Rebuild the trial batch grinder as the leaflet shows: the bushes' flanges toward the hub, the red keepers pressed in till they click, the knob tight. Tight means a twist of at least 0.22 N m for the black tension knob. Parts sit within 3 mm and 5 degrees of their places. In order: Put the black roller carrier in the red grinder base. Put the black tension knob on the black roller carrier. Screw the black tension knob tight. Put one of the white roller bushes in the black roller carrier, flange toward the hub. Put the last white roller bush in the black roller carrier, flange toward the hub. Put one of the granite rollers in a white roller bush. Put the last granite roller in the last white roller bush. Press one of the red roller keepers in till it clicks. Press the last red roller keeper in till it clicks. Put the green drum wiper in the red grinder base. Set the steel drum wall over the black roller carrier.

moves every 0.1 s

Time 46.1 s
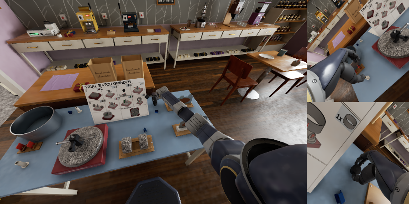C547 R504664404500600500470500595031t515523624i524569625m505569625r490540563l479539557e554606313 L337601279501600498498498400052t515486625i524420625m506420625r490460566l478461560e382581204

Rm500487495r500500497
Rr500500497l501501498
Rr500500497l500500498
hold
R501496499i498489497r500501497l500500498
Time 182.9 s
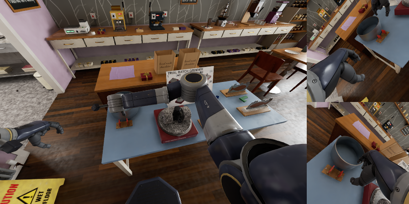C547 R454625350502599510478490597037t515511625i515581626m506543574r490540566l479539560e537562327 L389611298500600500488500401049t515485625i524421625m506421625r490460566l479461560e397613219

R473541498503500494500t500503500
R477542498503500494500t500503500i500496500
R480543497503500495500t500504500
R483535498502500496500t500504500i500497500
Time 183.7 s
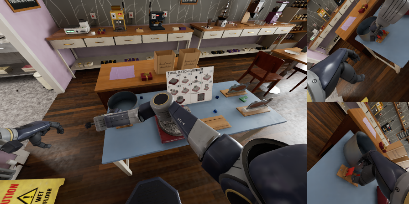C547 R440651349514598516477488597024t515519624i515572625m506543574r490540566l479539559e513576316 L389612298500600500488500401049t515485625i524421625m506421625r490460566l479461560e398613219

R501499500t500499500i500503500m500500501r500500501l500500501
Rt500499500
hold
R501503499
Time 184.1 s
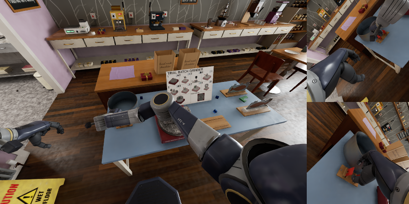C547 R439651349514598516477488597025t515519624i515575625m506543575r490540566l478539560e513576316 L389612298500600500488500401049t515485625i524421625m506421625r490460566l479461560e398613219

R502509499
R502512500
R501513500
R501509499500500500500
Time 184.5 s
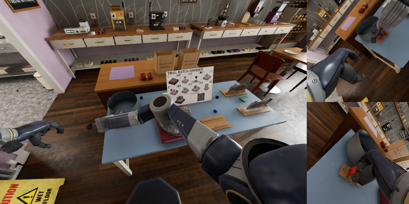C547 R439656350514598516477488597026t515519624i515575625m506543575r490540567l478539560e512579315 L389612298500600500488500401049t515485625i524421625m506421625r490460566l479461560e398613219

hold
hold
Rt500504500i499497500
Rt500505500i499496500
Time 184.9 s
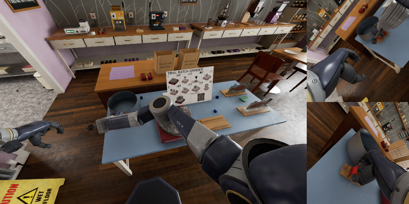C547 R439657349514598516477488597023t515521624i515573625m506543575r490540567l478539560e512580314 L389612298500600500488500401049t515485625i524421625m506421625r490460566l479461560e398613219

Ri500496500
Rt500504500i500495500
Rt500503500
Rt500503500i500496500
R501500499m500500499r500500499l501500499
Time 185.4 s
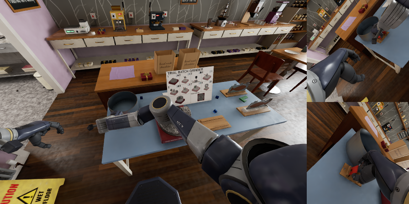C547 R439657349514598516477488597017t515525624i515570625m506543575r490540567l478539560e512580314 L389612298500600500488500401049t515485625i524421625m506421625r490460566l479461560e398613219

Rt501509498i502490498m500500497r500500497l501500498
Rt501515496i502485496l501500497
Rt501516496i502484495m500500497r500500497
Rt501517496i502483495m500500497r500500497l501500497
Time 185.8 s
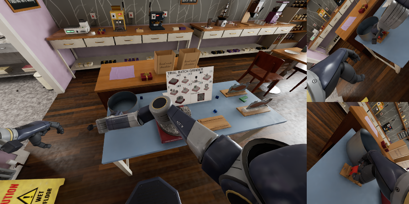C547 R439658349514598516477488597015t515526624i515568625m507543571r490540563l479539557e512580314 L389612298500600500488500401049t515485625i524421625m506421625r490460566l479461560e398613219

Rm500500497r500500497
Rm500500497r500500497l500500498
Rm500500497r500500497l500500498
hold
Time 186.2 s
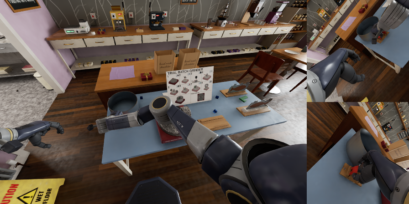C547 R439657349514598515477488597015t515526624i515567625m507544567r490540559l479539554e512580314 L389612298500600500488500401049t515485625i524421625m506421625r490460566l479461560e398613219

Rm500500497r500501497l500501498
hold
R502499500
Rt502517495m500501498r499501499l500501499
hold
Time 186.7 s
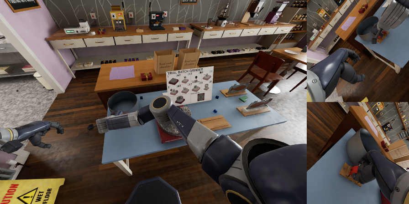C547 R440657349514598515477488597015t515526624i515568625m507544564r490541557l478541552e512580315 L389612298500600500488500401049t515485625i524421625m506421625r490460566l479461560e398613219

hold
R501494499m500501499r500501499l500501499
R503487499
R507474499e508484510
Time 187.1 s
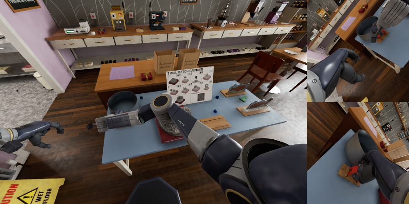C547 R440654349514598516477488597016t515526624i515568625m507545562r490542556l478542551e513579315 L389612298500600500488500401049t515485625i524421625m506421625r490460566l479461560e398613219

R513462498e513478514
R519455498500500499500e521474516
R523453498e523474515
R526453498e524475513
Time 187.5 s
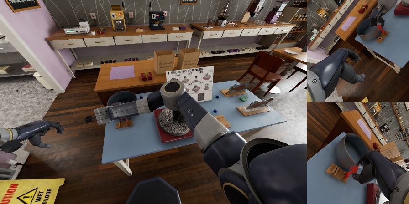C547 R448634349515598516477488596016t515526624i515568625m507545562r490542556l478542551e522568322 L389612298500600500487500401049t515485625i524421625m506421625r490460566l479461560e397613219

R529455498500501499500e528474512
R537466497500500498500e532479511
R545477496e541485510
R551487496500500499500e544488507 Le501499500
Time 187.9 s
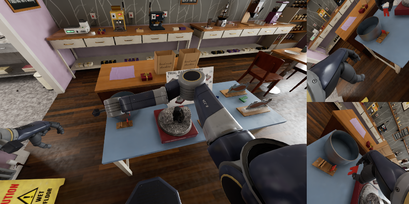C547 R465621348516597516476488596016t515526624i515568625m507545562r490542556l478542551e537559328 L389613298500600500488500401049t515485625i524421625m506421625r490460566l479461560e398614219

R554497496500501498500e544491504
R554500496e545493501
R553499496e548494498
R554499496500500499500e549494494
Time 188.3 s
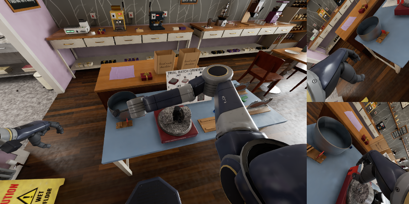C547 R489620347518597517477488596016t515526624i515568625m507545562r490542556l478542551e558555328 L389612298500600500487500401049t515485625i524421625m506421625r490460566l479461560e397613219

R554500496500500498500e548493490
R552500496500500498500e547492487
R547500497500500498500e543493485
R535500498e532494486
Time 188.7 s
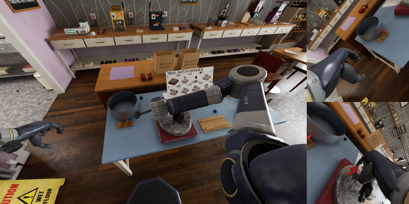C547 R510621346520596517476488596016t515526624i515568625m507545562r490542556l478542551e579552323 L389612298500600500487500401049t515485625i524421625m506421625r490460566l479461560e397613219

R523500498500500499500e519496490
R511500499
hold
hold
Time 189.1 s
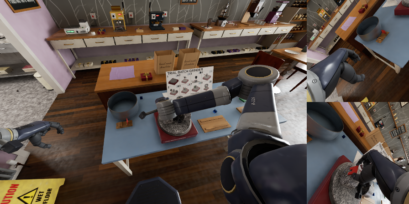C547 R514621346521596517476488596016t515526624i515568625m507545562r490542556l478542551e585551320 L389612298500600500488500401049t515485625i524421625m506421625r490460566l479461560e397613219

R500499499
hold
hold
R501501499499500499500
R502503499
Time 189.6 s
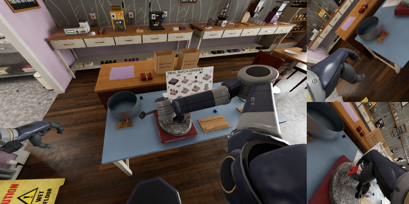C547 R514621346522596516476489596016t515526624i515568625m507545562r490542556l478542551e584551321 L389612298500600500488500401049t515485625i524421625m506421625r490460566l479461560e397613219

R503505500498501498500
R503508500497501498500
R502509499
R502508499
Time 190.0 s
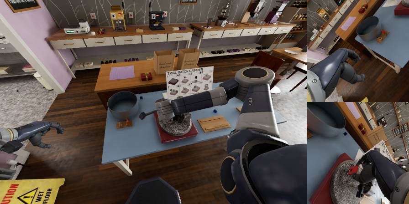C547 R515625346524596513477493597016t515526624i515568625m507545562r490542556l478542551e584552321 L389612298500600500488500401049t515485625i524421625m506421625r490460566l479461560e397613219

R502507499
R502507499
R501505499
R501503499
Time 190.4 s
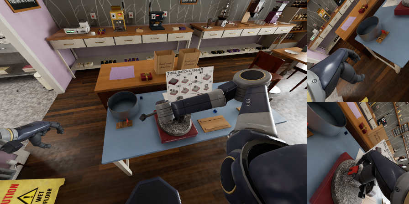C547 R515628346524596513477492597016t515526624i515568625m507545562r490542556l478542551e584554321 L389612298500600500488500401049t515485625i524421625m506421625r490460566l479461560e397613219

hold
hold
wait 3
R501502500
R501505499
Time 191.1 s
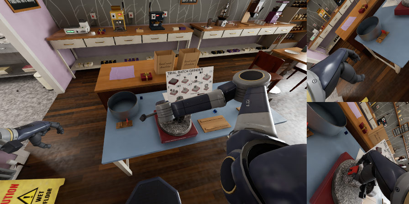C547 R515629346524596513477492597016t516526624i515568625m507545562r490542556l478542551e584555321 L389612298500600500488500401049t515485625i524421625m506421625r490460566l479461560e397613219

R501505499
R501504499
R501503499e496498501
Rt501513497i502488497r500501500e496496501
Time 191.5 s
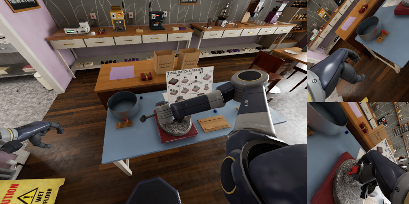C547 R515630346524596513477492597016t515526624i515568625m507545562r490542556l478542551e583555322 L389612298500600500488500401049t515485625i524421625m506421625r490460566l479461560e397613219

Rt500504499i500496499r500501500
Rt500499500i500501500r500499500
Rt500498500i500502500r500499500
Rt500497500i500503500
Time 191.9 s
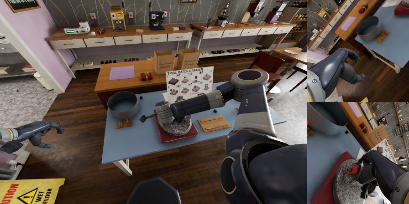C547 R515630346524596513477492597019t516524624i515570625m507545562r490542556l478542551e583555322 L389612298500600500488500401049t515485625i524421625m506421625r490460566l479461560e397613219

Rt500496500i500503500
Rt500492500i500506500m500499505r500500503l500498504
Rt500494500i500507500m500498507r500499503l500499503
Ri500504500m500498507r500499507l501498505
